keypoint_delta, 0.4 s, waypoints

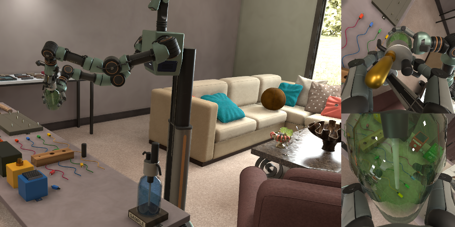R -668 486 1885, -19 69 -70, -98 -20 6, 66, tips 0 -44 144, 12 38 146, -12 41 146. L -639 354 1821, -17 82 55, 22 -52 83, 44, tips 0 31 144, 12 -32 146, -12 -27 146. Base. Camera 720, 2 26 97, 100 -7 0

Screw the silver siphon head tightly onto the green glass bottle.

R496497501501498506529507494t500531495i500471494m500471494 L499498500527526472471474530t500468488i500531490m500527490 B500500500
